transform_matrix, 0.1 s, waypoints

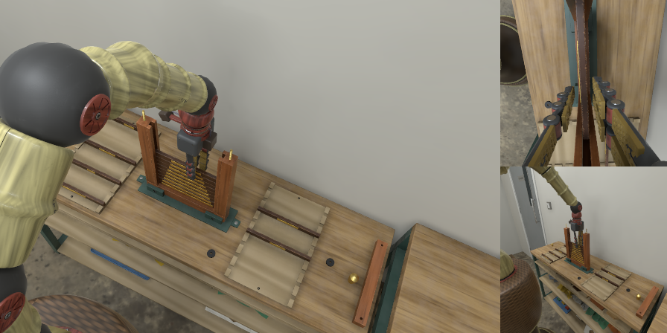R 580 4 205, 1 1 -100, 100 1 1, 27. Base. Camera 72 -278 1103, 54 15 -83, 42 -90 12
matrix: -0.013 1.000 0.008 0.580 1.000 0.013 0.008 0.004 0.008 0.008 -1.000 0.205; gripper: 0.027
base: 0.000 0.000 0.000

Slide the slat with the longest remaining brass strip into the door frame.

matrix: -0.012 1.000 0.000 0.578 1.000 0.012 0.011 0.004 0.011 0.000 -1.000 0.223
